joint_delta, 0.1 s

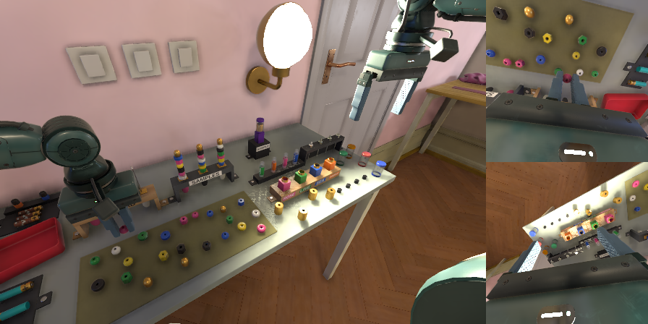R joints -23 126 27 82 -57 94 -171, 439 -445 1031, 0 0 -100, 0 100 0, 110. L joints 112 36 -114 108 104 -74 76, 434 135 851, 1 -1 -100, -18 98 -1, 17. Torso joints 266. Base. Camera 113 -26 1209, 77 -24 -59, -30 -96 0

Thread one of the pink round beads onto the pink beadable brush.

R501500500499500501500500 L534519510428545444426483 B500500500
